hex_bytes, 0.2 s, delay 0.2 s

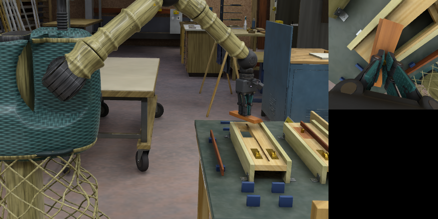R 369 485 1959, 1 100 1, -85 1 -53, 8. Base. Camera 619, 0 24 97, 100 -2 0

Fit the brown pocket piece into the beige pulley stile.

92C8378217FA7FAA7BFF0800800800
